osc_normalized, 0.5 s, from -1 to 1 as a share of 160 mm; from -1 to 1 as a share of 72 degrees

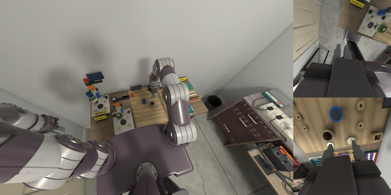R 497 -215 127, -1 1 -100, 100 0 -1, 60. L 232 371 416, 1 0 -100, 14 -99 0, 13. Base. Camera 8 -18 925, 50 -14 -86, -27 -96 0

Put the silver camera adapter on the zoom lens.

[0.223, -0.186, -0.392, 0.006, 0.008, 0.001, -0.27, 0.001, -0.002, 0.000, 0.000, 0.000, 0.000, 0.73, 0.000, 0.000, 0.000]
